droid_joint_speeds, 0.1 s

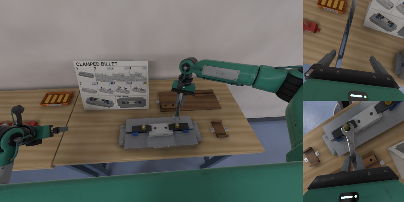R joints 78 41 -94 95 -81 85 -107, 537 -186 984, -32 11 -94, 35 94 0, 17. L joints -19 34 24 137 -143 91 13, 410 430 1003, 51 3 -86, 6 -100 0, 110. Torso joints 759. Base. Head -4 52. Camera 130 -5 1543, 61 -4 -79, -7 -100 0

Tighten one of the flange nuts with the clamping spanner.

[-0.14, -0.18, -0.04, -0.24, -0.06, -0.03, -0.45, 1.00, 0.00, 0.00, 0.00, 0.00, 0.00, 0.00, 0.00, 0.00, 0.000, 0.000, 0.000, 0.00, 0.00, 0.00]
